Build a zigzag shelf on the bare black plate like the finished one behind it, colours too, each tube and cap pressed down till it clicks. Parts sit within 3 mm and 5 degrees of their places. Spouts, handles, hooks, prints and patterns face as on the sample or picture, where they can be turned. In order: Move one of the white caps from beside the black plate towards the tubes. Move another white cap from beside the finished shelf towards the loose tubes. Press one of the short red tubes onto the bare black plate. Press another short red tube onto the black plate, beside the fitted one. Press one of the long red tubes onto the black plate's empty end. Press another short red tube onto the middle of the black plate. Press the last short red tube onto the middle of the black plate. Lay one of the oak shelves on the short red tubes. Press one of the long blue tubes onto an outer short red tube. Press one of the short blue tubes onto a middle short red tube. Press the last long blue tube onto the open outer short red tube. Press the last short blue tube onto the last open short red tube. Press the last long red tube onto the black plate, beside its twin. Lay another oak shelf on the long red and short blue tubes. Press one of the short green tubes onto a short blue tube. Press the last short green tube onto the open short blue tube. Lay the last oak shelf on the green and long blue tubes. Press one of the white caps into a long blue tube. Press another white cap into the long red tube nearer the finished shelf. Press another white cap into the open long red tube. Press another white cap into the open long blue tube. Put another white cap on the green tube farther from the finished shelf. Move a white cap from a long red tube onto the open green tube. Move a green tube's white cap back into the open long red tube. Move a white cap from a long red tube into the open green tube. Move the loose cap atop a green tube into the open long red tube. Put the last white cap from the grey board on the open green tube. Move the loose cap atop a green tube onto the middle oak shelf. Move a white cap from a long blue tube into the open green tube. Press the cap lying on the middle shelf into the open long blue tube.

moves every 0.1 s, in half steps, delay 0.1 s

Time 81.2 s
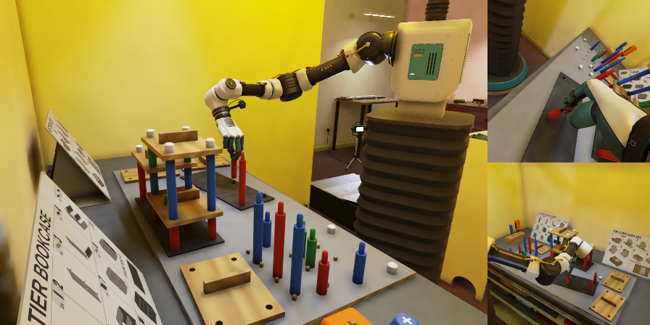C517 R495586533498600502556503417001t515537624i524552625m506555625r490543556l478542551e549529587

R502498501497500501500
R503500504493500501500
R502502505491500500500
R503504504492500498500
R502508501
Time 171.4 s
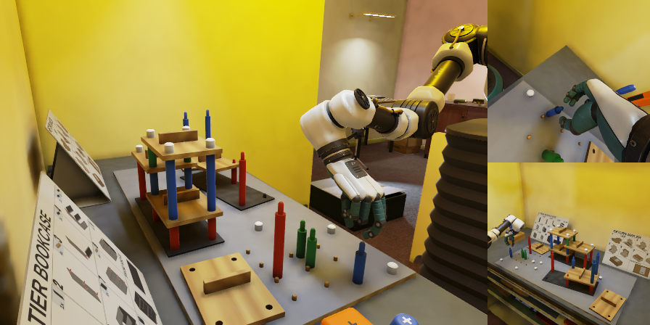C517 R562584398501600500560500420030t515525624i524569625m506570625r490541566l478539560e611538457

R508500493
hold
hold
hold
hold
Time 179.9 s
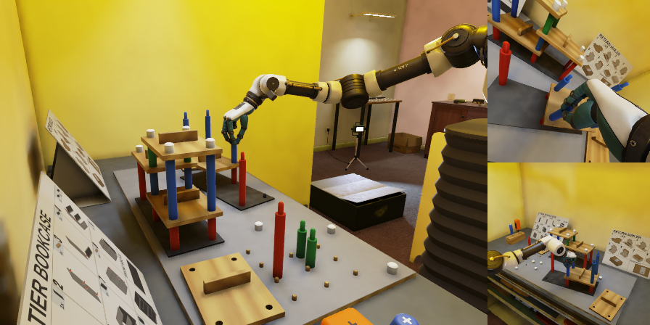C517 R495572533493600497409493460000t515538623i523551625m505556625r490543556l478541551e600529544

R507532499
R504534500
R504532500t502514495i498494497m500492496
R505522498
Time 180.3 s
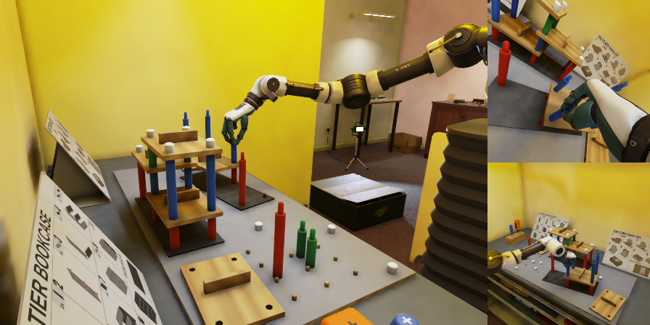C517 R495573532491600496409491460000t515538623i523551625m505556625r490543556l478541551e600529543

R505510498
R504500497
R504490497
hold
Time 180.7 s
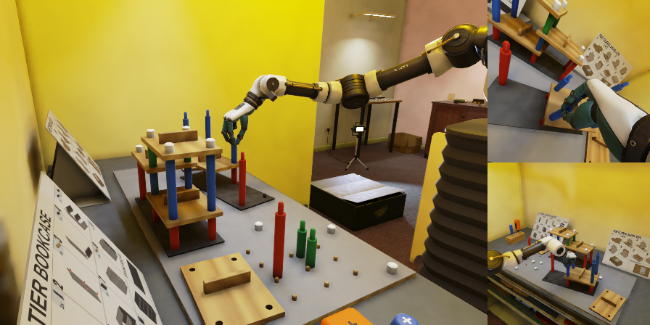C517 R495573533494600497409493460000t515538623i523551624m505556625r490543556l478541551e600529543

R504490497
R505490498
hold
hold
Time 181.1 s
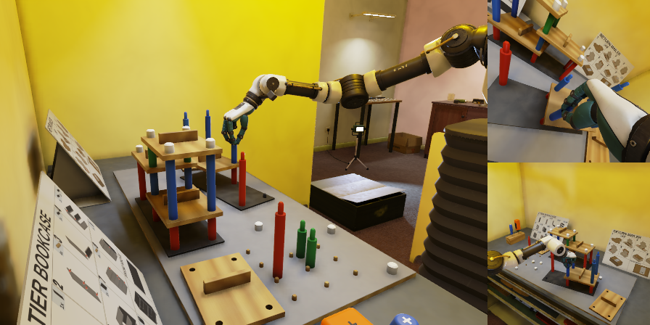C517 R495572533494600497409493460000t515538623i523551624m505556625r490543556l478541551e601529544

R504494497t501511496i499495498m500493497
R504496497t500504499i500498499m500498499
Rt500499500i500501500m500501500
R504494500t500497500i500504500m500503500
R504486500t500495500i500505500m500505500
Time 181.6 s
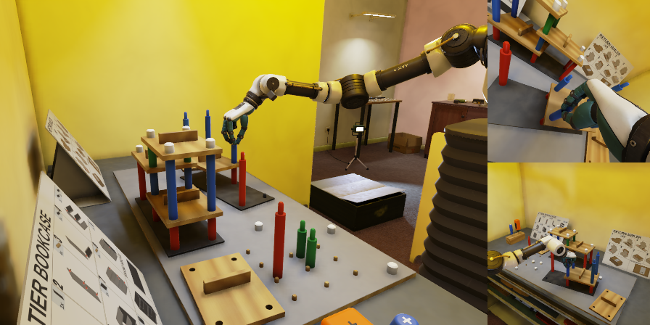C517 R495572533494600497409493460003t515536624i523551624m505558625r490543556l478541551e600529544

R505474498t500487500i502518501m500513500r500500503l500500503
R504460497t500490501i500517501m501510500r500499504l500499503
R505450491501500498500i500511501r500498507l501498506
R508448468502500496500l501499503
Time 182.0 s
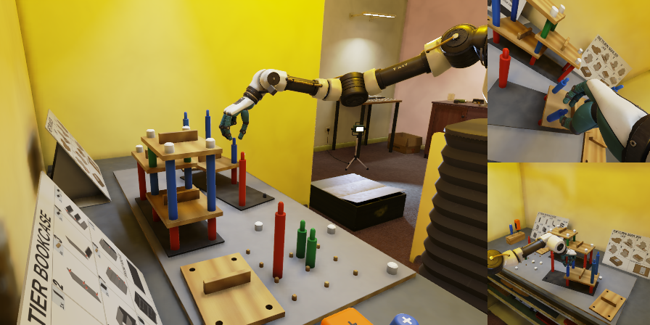C517 R495566532494600497409493460028t515525624i524569625m506569625r490542559l478541554e600527545

R510456442r500501503l500500503
R512468413503500495500r500500502l500500502
R514484396501502494500r500500502
R516494388501502494500
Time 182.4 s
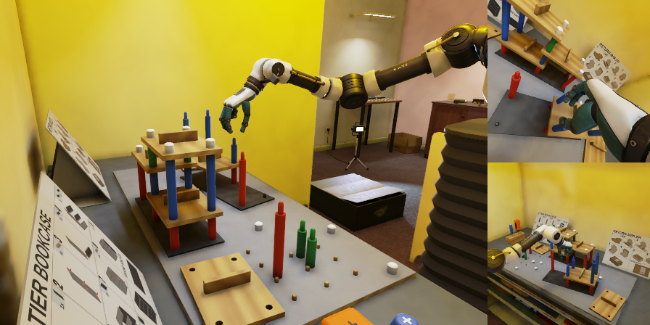C517 R497559519497600498408497460030t515524625i524570626m506570625r490541564l478540558e598528541

R516500388r500499501l501500501
R516502391501502498500r500499501
R518502392501502498500
R521502391501502498500l500499501
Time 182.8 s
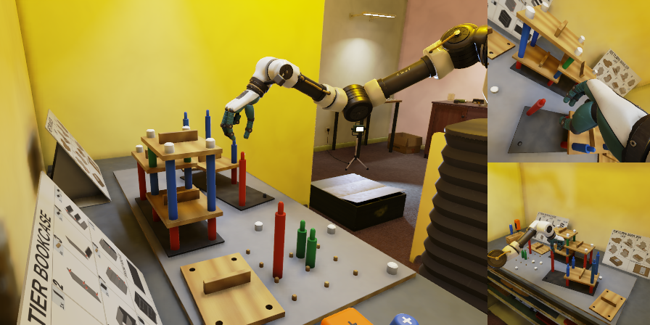C517 R500560495500600499408499462030t515524625i524570626m506570625r490540566l479540559e596537525

R521504391
R521504391500502500500
R522504394
R523502392500502500500
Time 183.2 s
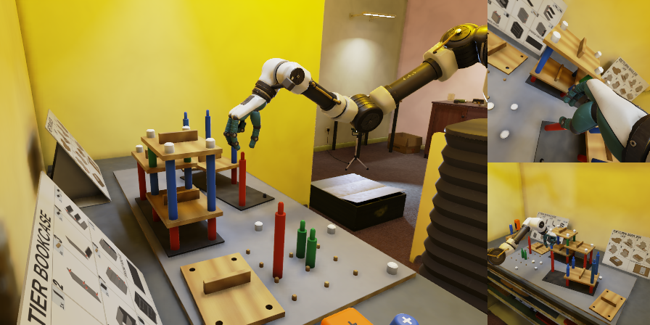C517 R504561472500600499407500463030t515524625i524570626m506570625r490540566l478539560e597542506

R524504393
R525502391502504501500
R526502394
R527502392500502500500
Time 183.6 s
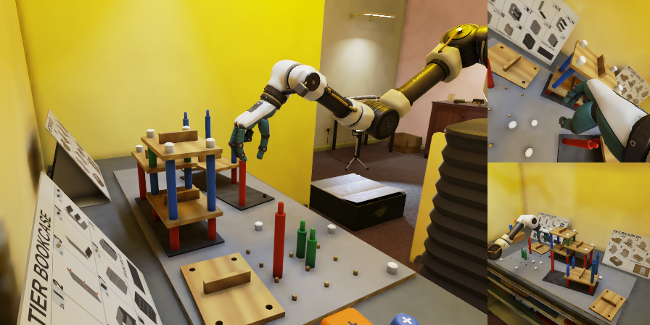C517 R509562449500600500406500465030t515524625i524570626m506570625r490540566l478539560e600544486

R528502395500502500500
R529500393500502500500
R531502394500502500500
R532502395500502500500
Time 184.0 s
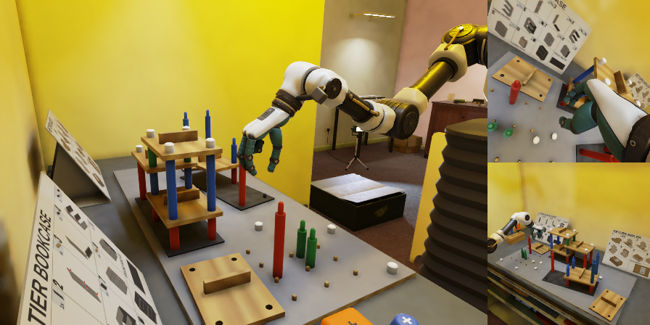C517 R514564426501600500406501466030t515524625i524570626m506570625r490540566l478539560e605541469

R533500398
R530500408499502502500
R527500422
R523500444
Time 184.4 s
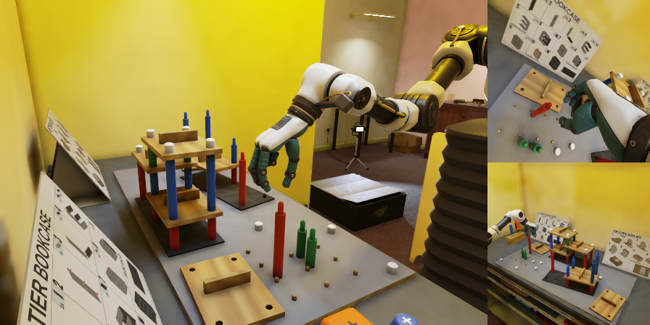C517 R521565406501600500405501468030t515524625i524570626m506570625r490540566l478539560e610534455

R515496467
R507498486
hold
hold
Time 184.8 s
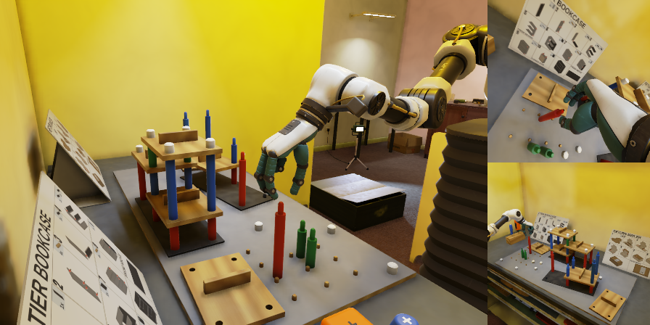C517 R523565399501600500405501468030t515524625i524570626m506570625r490540566l478539560e611531451

hold
hold
hold
R504496502
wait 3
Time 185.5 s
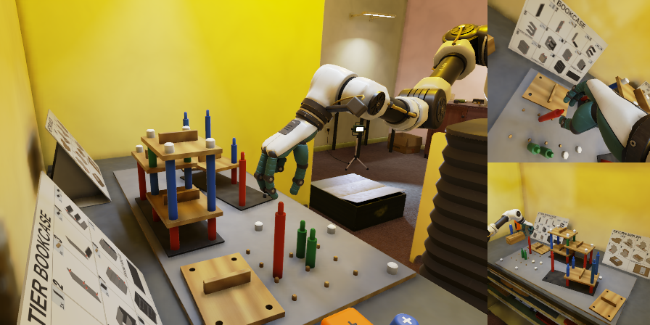C517 R523565399501600500405500468030t515524625i524570626m506570625r490540566l478539560e611531451

R502508501t500503500i500498500m500499500
R502518501t501509498i499495499m500497499r500500499l501501498
R502530501501500503500t500503500i500498500m500499500r500501500l501500500
R502532501t500507498i500496499m500496499r500501498l500500499
R504530502t499502500i500496500m500496500r500500501l500500501
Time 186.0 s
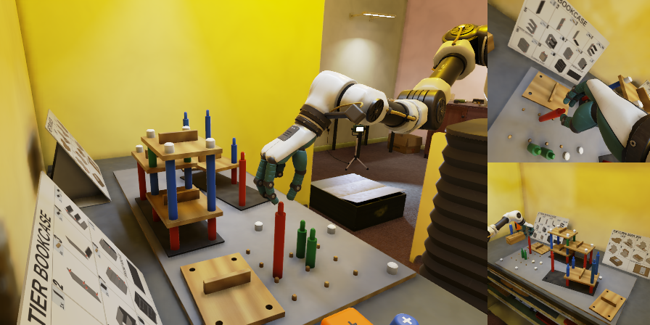C517 R522569400500600500405500468022t516530624i523566625m506568625r490540566l479539559e612532451

R504518500i500495500
R504508500t500500501m500497501
Rt500501501i500496500m500496501
Rt500502500i500495500m500496500
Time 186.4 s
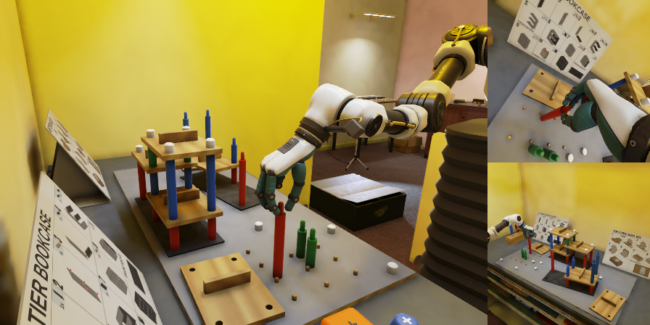C517 R522574400499600500405500468015t515532624i524562625m506564625r490540566l479539560e612534452

Rt500504500i500495500m500495500
Rt500504500i500495500m500495500
Rt500504500i500495500m500495500
Rt500502500i500494500m500495500
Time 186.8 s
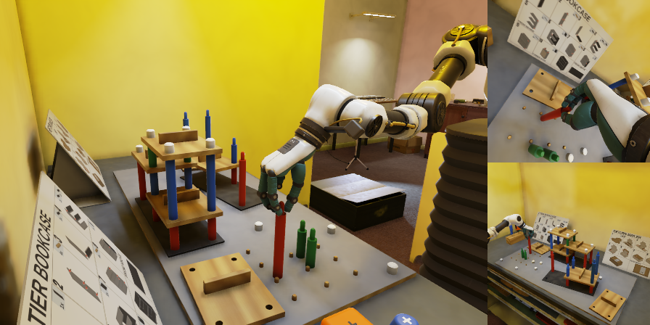C517 R522574400499600500405499468007t515535624i524556626m506558625r490540566l479539560e612534452

Rt500503499i500498499m500498499
Rt501510497i499497498m500496498r500500498l500500498
Rt502517494i498495497m499494496r500500497l501500497
Rt502517494i498493497m499493496r500500497
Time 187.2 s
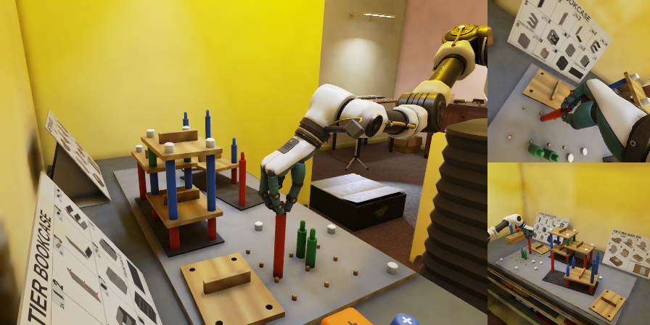C517 R522574400499600500405499468003t515536624i524553625m506556626r490540566l479539559e612534452

Rt502517494i498492497m499491496r500500497l501501497
R503494499t502516494r500500497
R503486499r500500497l500500498
R503474499i498492497r500500497l500500498
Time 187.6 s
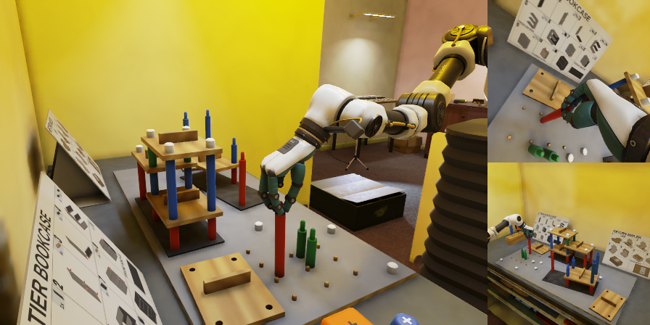C517 R522574400499600500405500468001t515539624i524553625m505556625r490540562l479540556e612534452

R503456504
R504446514t501514495r500501497l500501498
R502446539500502500500
R500456565
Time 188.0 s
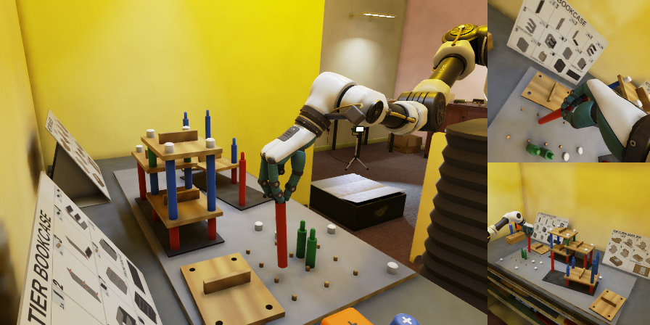C517 R522567401499600500405499468000t516539624i524553625m505556626r490540559l479540553e612533452

R496472588501502498500t500514495m500491495r500501498l500501498
R498488603501502498500
R500498608500504500500
R500502608r499502499
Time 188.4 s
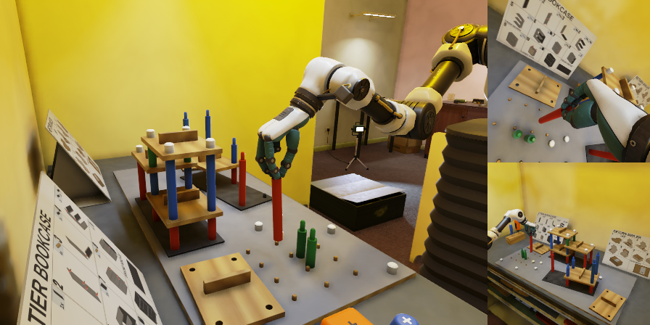C517 R521561418500600500405500469000t515539624i524552625m505555625r490541556l478542551e610541461

R501504606500502500500
R502504607500502500500
R502504607
R504506608498502499500
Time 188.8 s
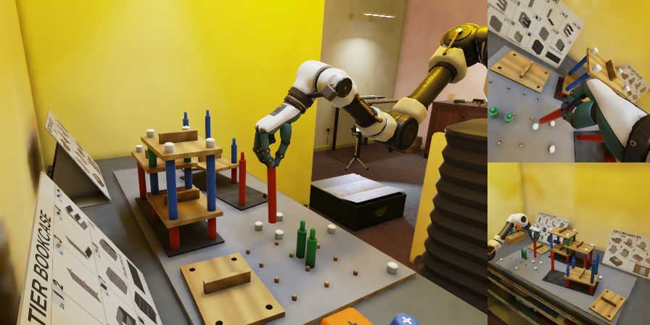C517 R521563441499600499404499471000t515539624i524552625m505555625r490543556l478542551e609550478

R504506608498504499500
R505504607
R504502608502502501500
R505504607502502501500
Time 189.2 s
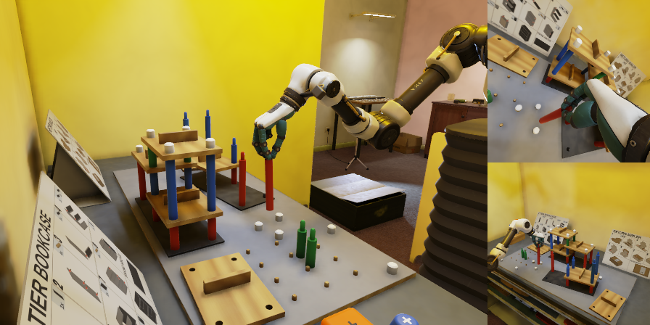C517 R521565465499600499404499473000t515539624i524552625m505555625r490543556l478542551e608555503

R504504608500504500500
R503502606500504500500
R504500595
R506500580503502499500t499514494
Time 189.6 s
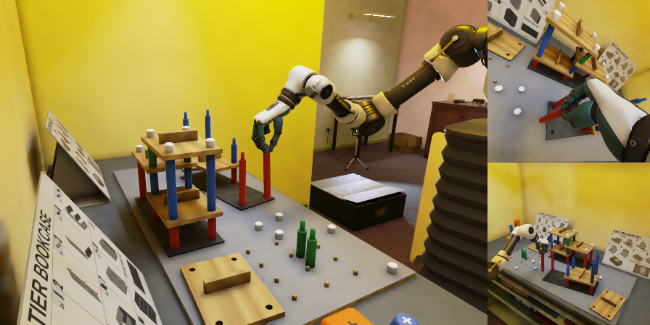C517 R521566488499600499403499475000t515539624i524552625m505555625r490543556l478542551e609549532

R503498554
R501498532
R502498513
hold
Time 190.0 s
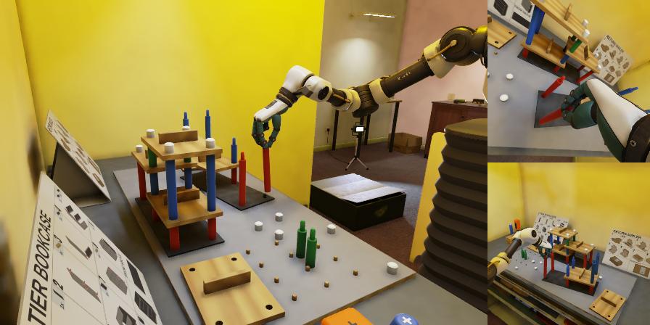C517 R521567501499600500403499476000t515539623i524552625m505555625r490543556l478542551e611537550

R501496498
hold
hold
hold
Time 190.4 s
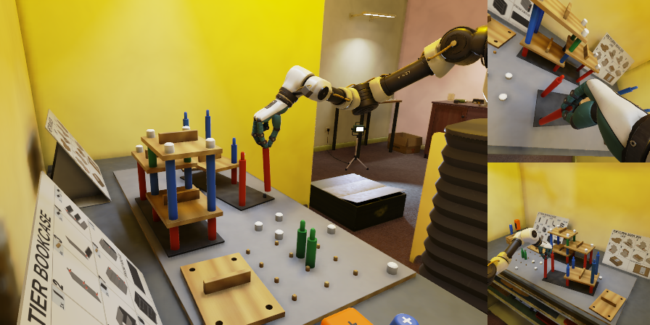C517 R521567501499600500403500476000t515539623i524552625m505555625r490543556l478542551e611536551

hold
hold
R502496496
hold
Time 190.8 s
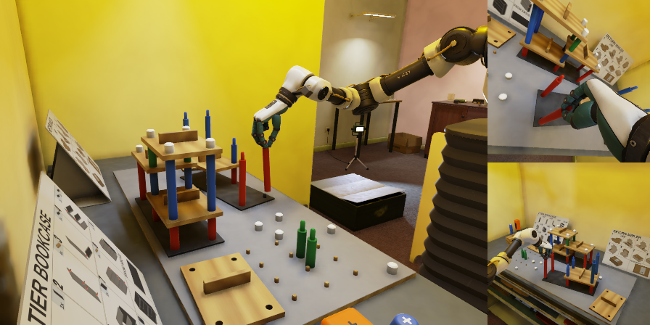C517 R521567502499600500403500476000t515539623i524552625m505555625r490543556l478542551e611536551

R501496498
hold
hold
R503498499500502504500
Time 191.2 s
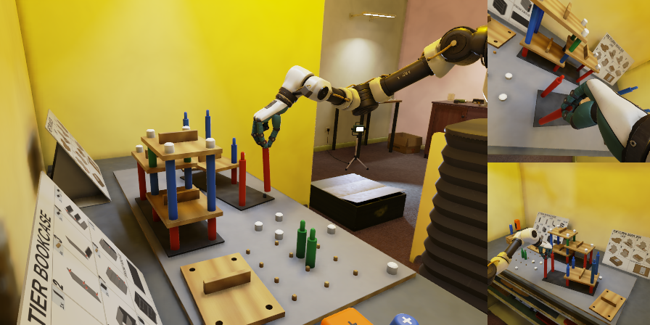C517 R521567501499600500403500476000t515539623i524552625m505555625r490543556l478542551e611537551

R505500498500502509500
R507502499499500511500
R506504497497500510500
R504508497499500506500
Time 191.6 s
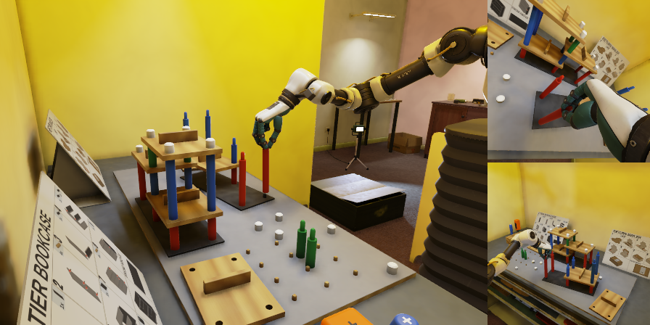C517 R521568501494600500403494477000t515539623i524552625m505555625r490543556l478542551e613535554

R504512497
R501514498
R501512498
R502506496t499514495m500490495
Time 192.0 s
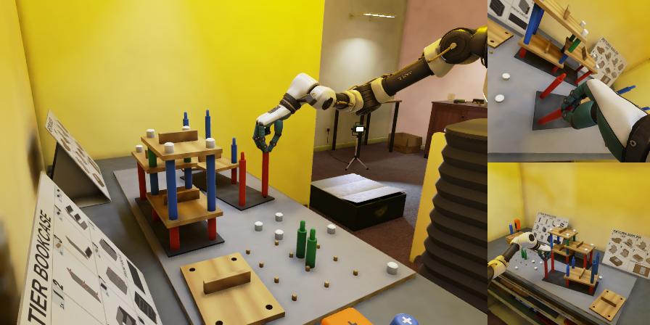C517 R522571501492600499403492477000t515539623i524552625m505556625r490543556l478542551e615537554

hold
hold
hold
R503508499
